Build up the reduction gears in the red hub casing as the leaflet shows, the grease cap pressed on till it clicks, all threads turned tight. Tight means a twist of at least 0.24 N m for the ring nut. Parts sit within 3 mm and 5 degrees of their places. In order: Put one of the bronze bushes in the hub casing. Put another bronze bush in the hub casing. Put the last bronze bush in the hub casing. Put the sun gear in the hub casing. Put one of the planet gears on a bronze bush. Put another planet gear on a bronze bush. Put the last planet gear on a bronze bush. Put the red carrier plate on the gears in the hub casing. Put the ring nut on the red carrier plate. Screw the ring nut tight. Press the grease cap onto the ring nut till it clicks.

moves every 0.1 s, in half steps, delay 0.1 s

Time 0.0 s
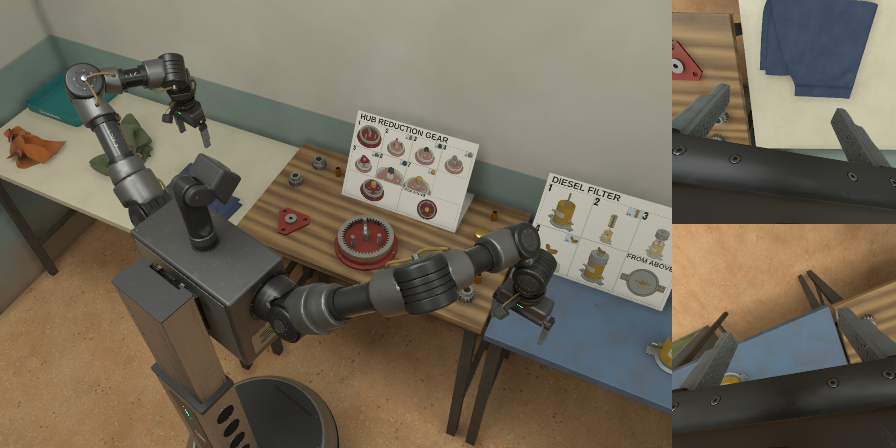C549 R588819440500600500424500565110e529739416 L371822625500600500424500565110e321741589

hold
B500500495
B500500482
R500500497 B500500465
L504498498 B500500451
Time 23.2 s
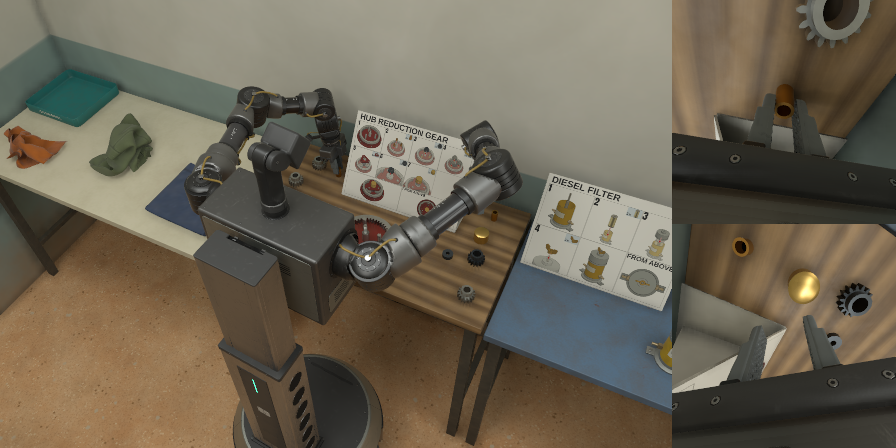C549 R597866581500600500518500402041e583777526 L482889652512599493546500589019e419801635

R573540558
R553554545e449584582
R530556527e463576554
R512546513e483552527
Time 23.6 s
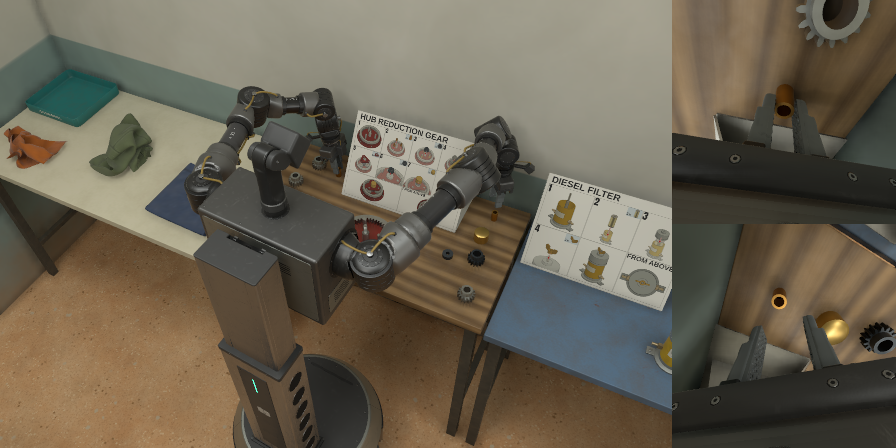C549 R609873590499600499517499402041e574788539 L482889652512599493547500589019e419801635

R501526504e496524508
Re501508502
R498502501502500499500
hold
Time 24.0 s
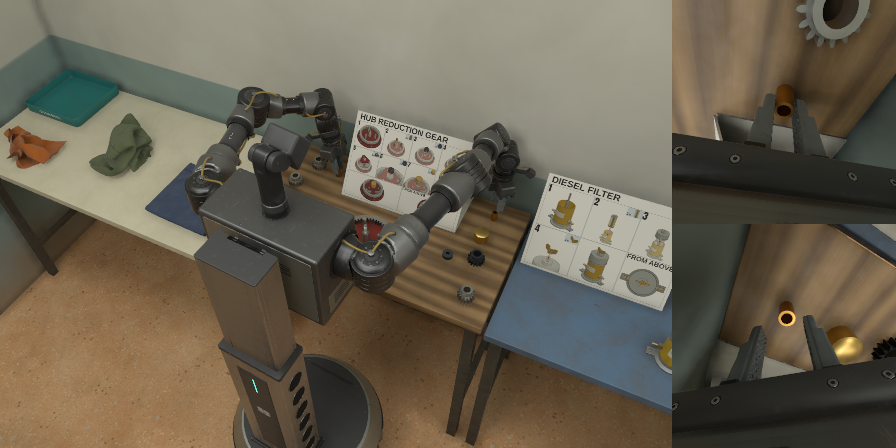C549 R611879592500600499518499402041e572795542 L482889652512599493547500589019e419801635

hold
hold
L499478498
L492456496
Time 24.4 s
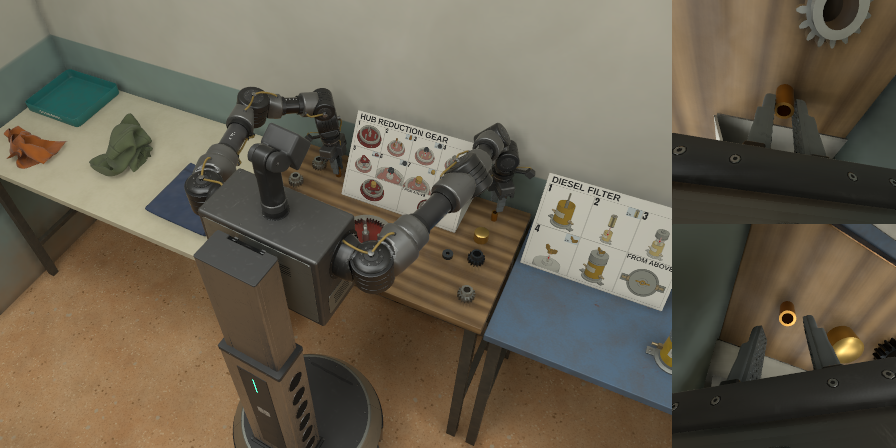C549 R611879592500600500518500402041e572795542 L482889652512599493546500589019e419800635

L473440483500504500500
L457442465500510500500e443448510
L466450440500518500500e456444505
L488460417500524500500e480456500
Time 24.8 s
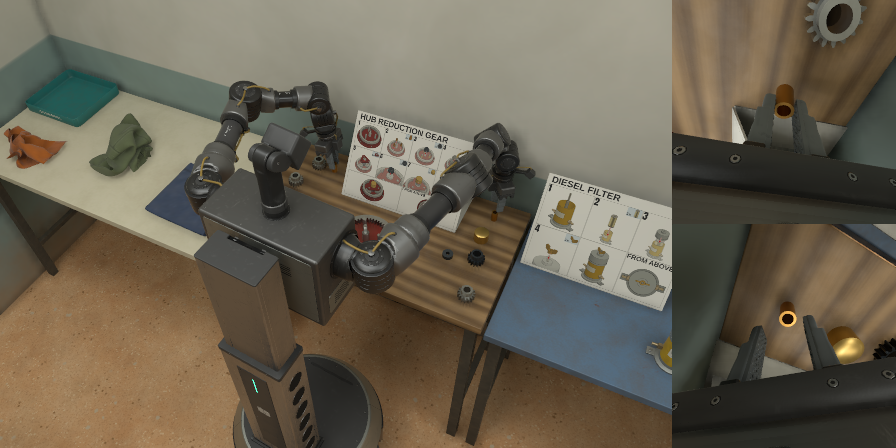C549 R611879592500600500518500402041e572795542 L476878647512599494550499586019e410791636

L519470397498530501500e514474495
L539474392498534501500e542478489
L551476390498536501500
L554476391497534500500
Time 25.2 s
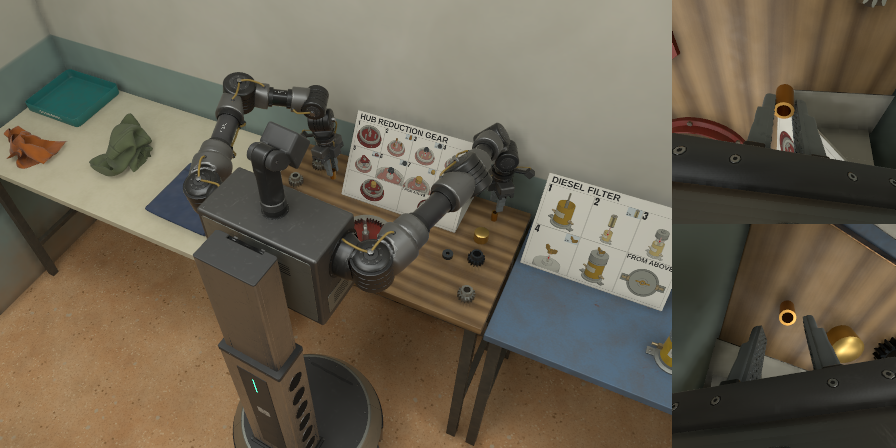C549 R611879592500600500518500402041e572795542 L480872628510599491567500574019e416786635

L554474391499534498500
R498498501 L552472392500534500500e578462467
L551468393500534500500e578448460
L549466392500534500500
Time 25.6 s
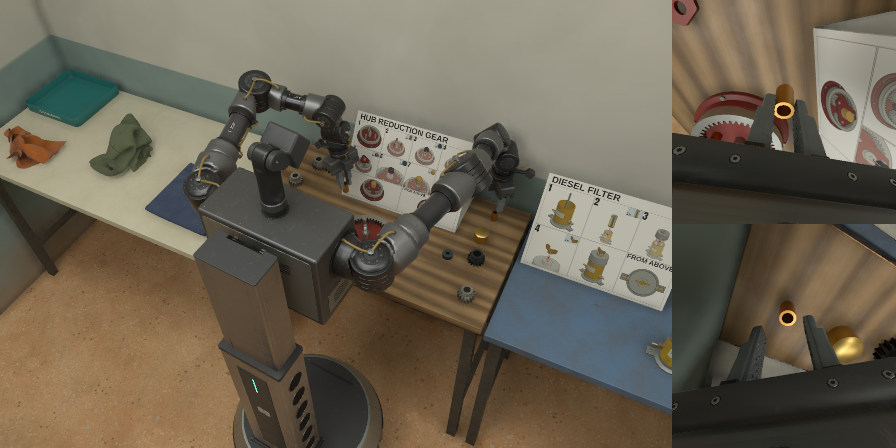C549 R610879592500600500518500402041e572795542 L491867606508599489582500557019e431780629

L546470394500534500500
L544478398498530501500
L537496418497520500500
L528514440499510498500
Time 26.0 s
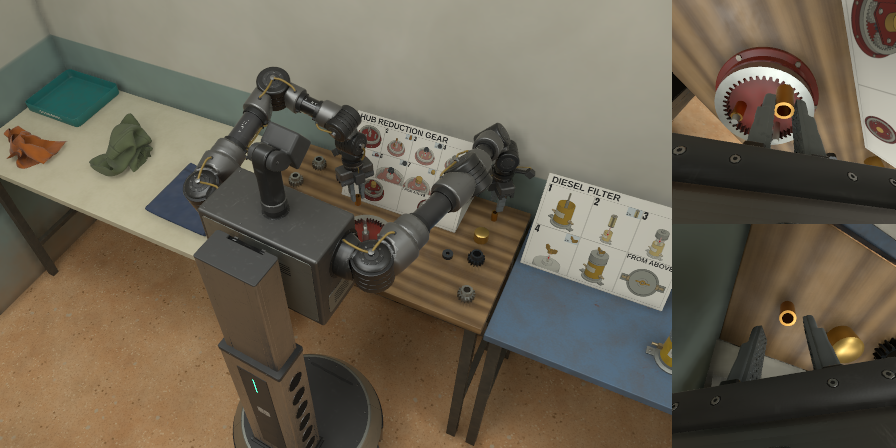C549 R611879592500600500518500402041e572795542 L500862586505599487593500538019e445776620

L515526467
L505530486
L499520498
hold
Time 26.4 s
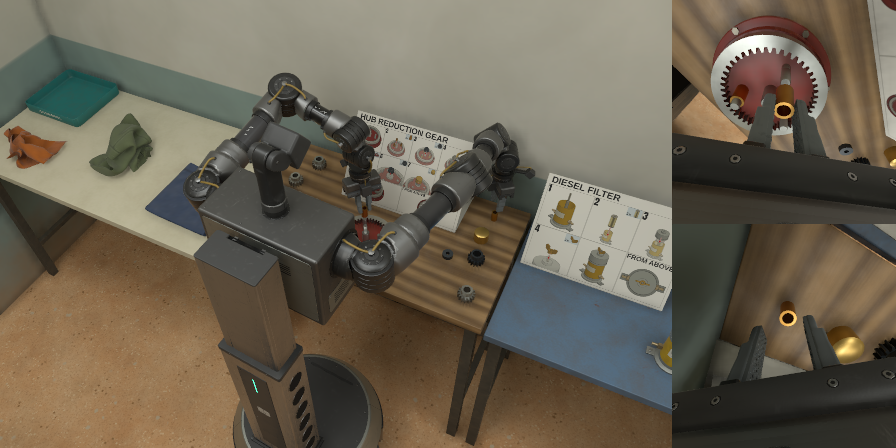C549 R611879592500600500518500402041e572795542 L503866580505599487594500535019e449780619

hold
hold
L498506501
L500514503
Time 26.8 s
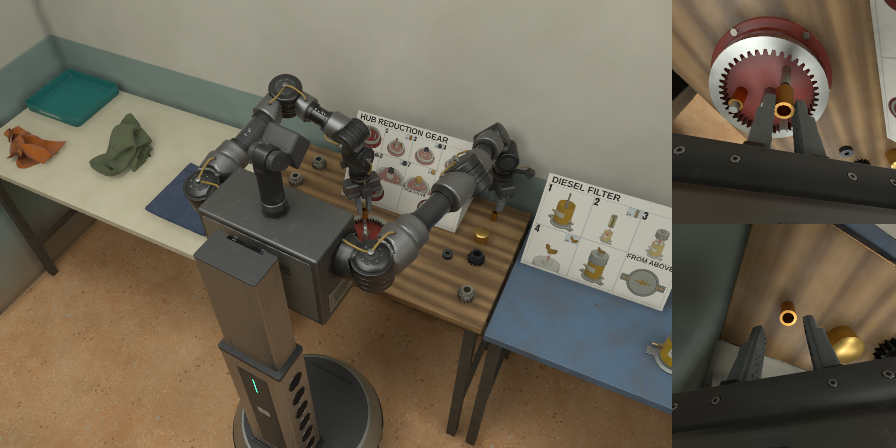C549 R611879592500600500518500402041e572795542 L503867580505599487594500535019e449780619

L500518503
L498516501
hold
hold
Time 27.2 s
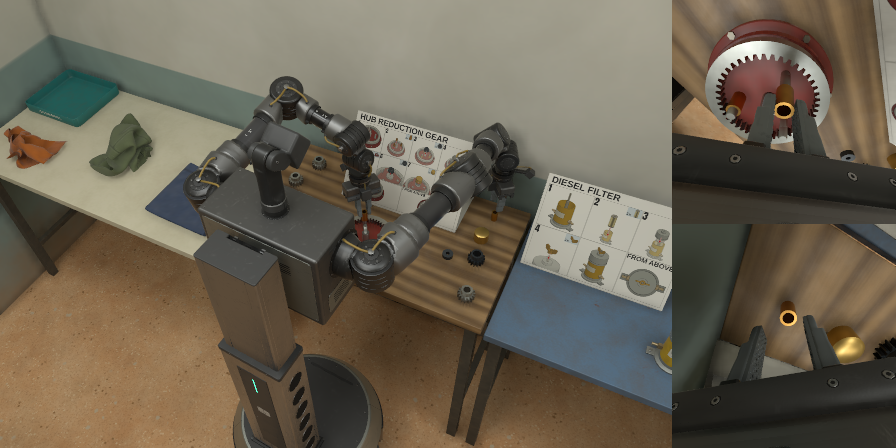C549 R611879592500600500518500402041e572795542 L503870580505599487594500535019e449783620

L500500500
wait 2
L500514500
L500528500
L500540500
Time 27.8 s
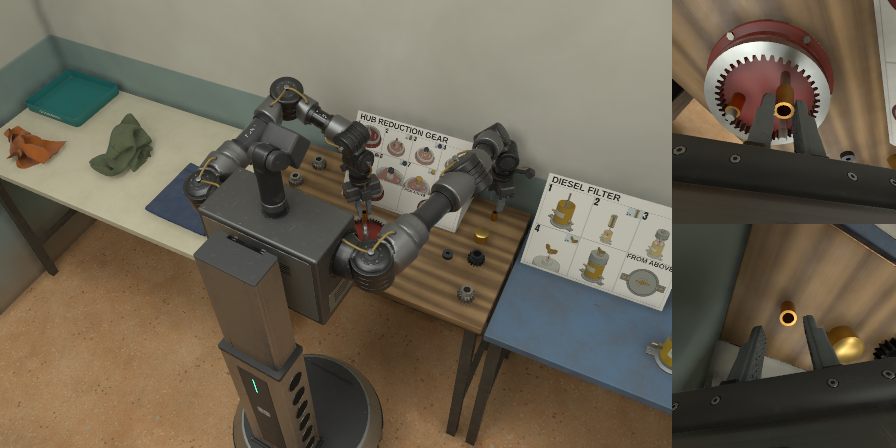C549 R611879592500600500518500402041e572795542 L503872580505599487594500535019e450785620

L500542500
L500538500e508520497
L500530500500500500511
L500518500
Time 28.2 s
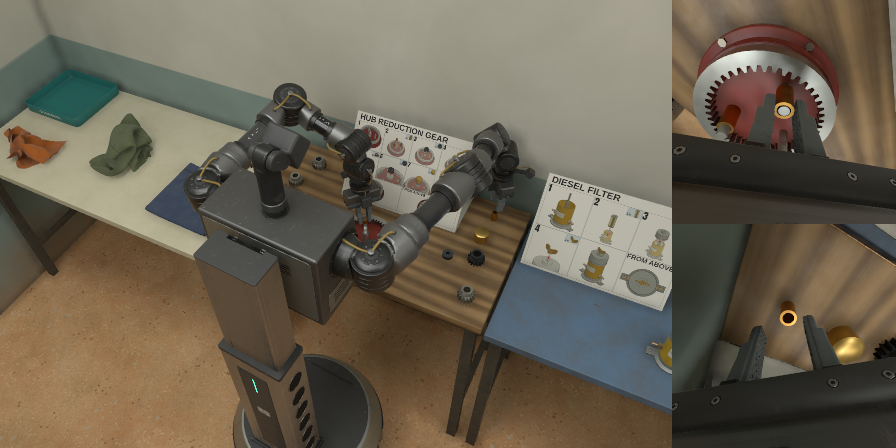C549 R611879592500600500518500402041e572795542 L503880580505599487594500535019e451789619

hold
hold
hold
hold
R499512496 L497478500
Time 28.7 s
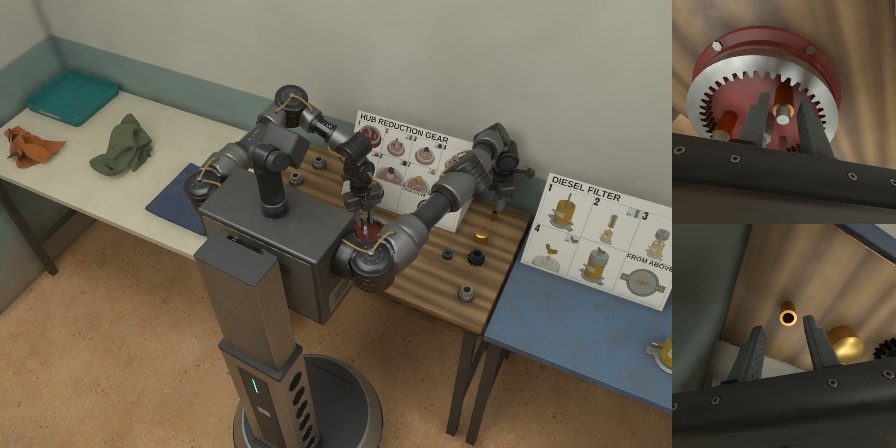C549 R611879592500600500518500402041e572795542 L503882580505599487594500535030e451790619

R500526493 L492454506
R500538493 L476432525
R499542496500500500490 L457430546503500500523
R497536500 L438442568504500502500
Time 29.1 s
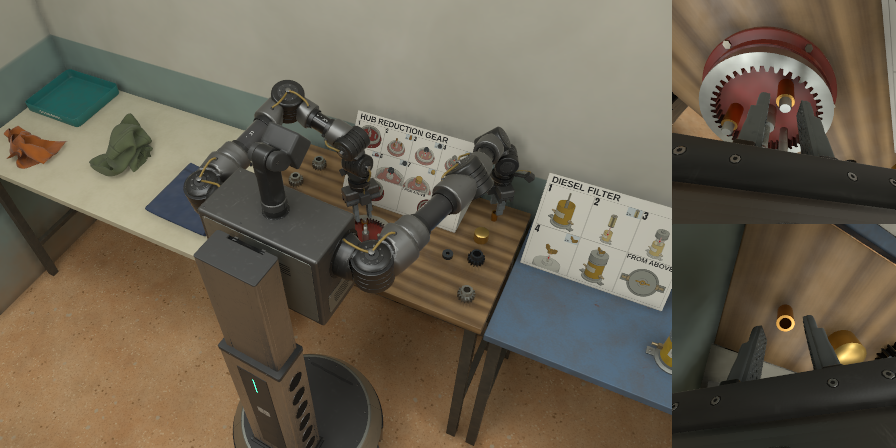C549 R611884591500600500517500402041e573799542 L500872583505599487594500535030e445782622

R497526502 L425462580505500504500
R498512501 L420482587505498504500
L419492589507498502500e409482535
L416502589e410488529
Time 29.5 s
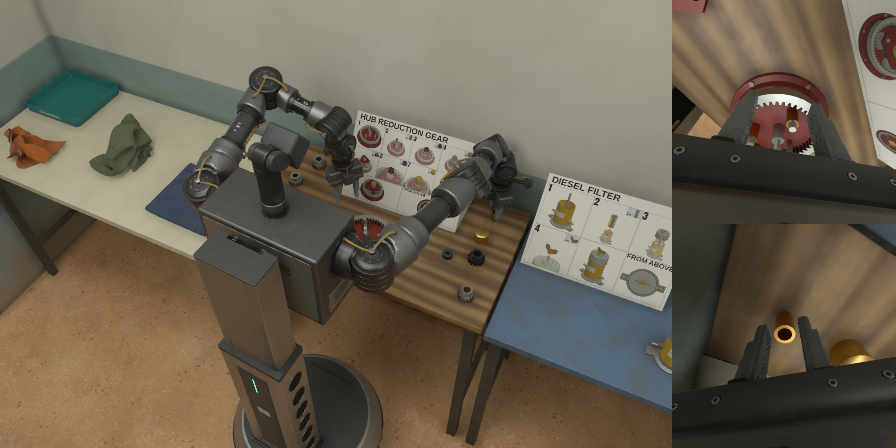C549 R610889591500600500518500402031e573801542 L486865599504599491593500536053e427777630

R499500498500500500469 L418508588505500504500
L416514589505500504500
R500500500 L419514589507498502500
L418516590507498502500
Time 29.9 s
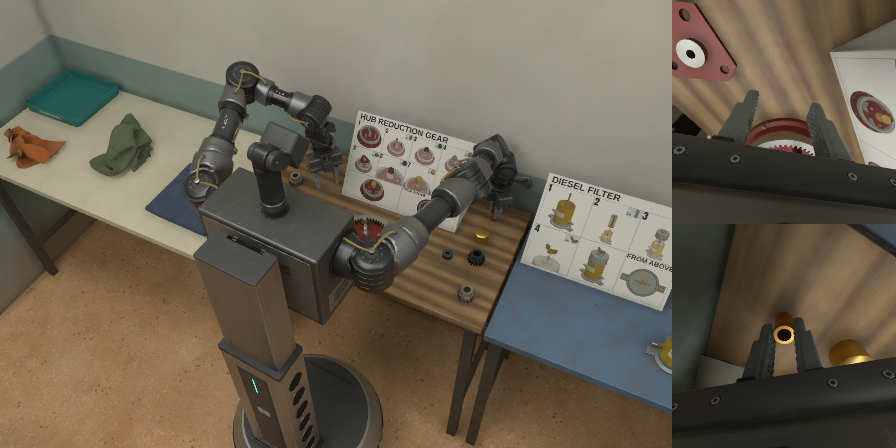C549 R610889591500600500518500402020e573801542 L469867616502600494593500536053e410777634

L418518588507498502500
L420522587e423512507
L421526585507498502500e431510504
L430530577
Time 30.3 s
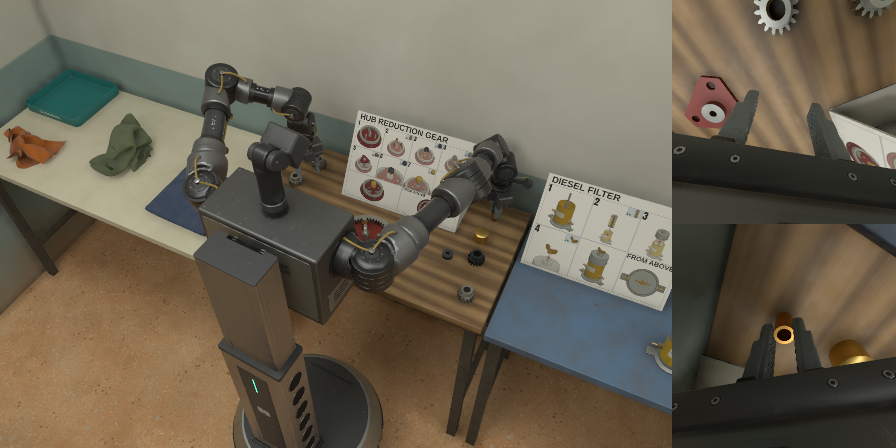C549 R610889591500600500518500402020e573801542 L453871634501600497593500537053e394780636

L442534563504500502500
L461536541
L481532521
L495520506
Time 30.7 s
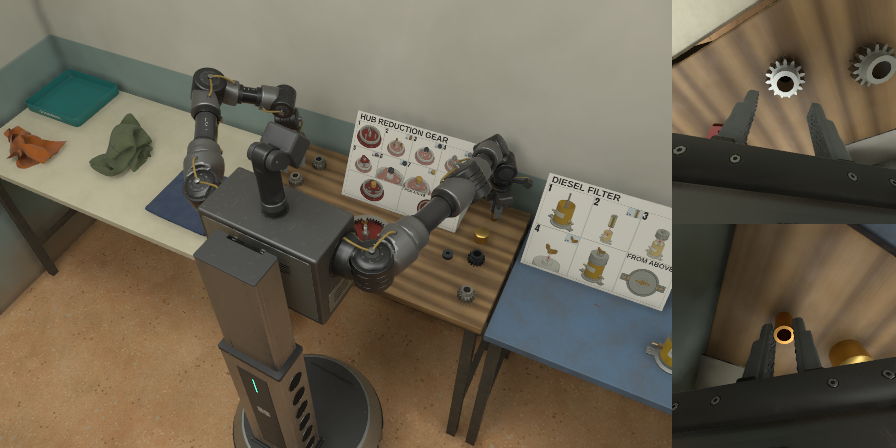C549 R610889591500600500518500402020e573801542 L443878645500600499593500537053e388784636

hold
hold
hold
R500478500
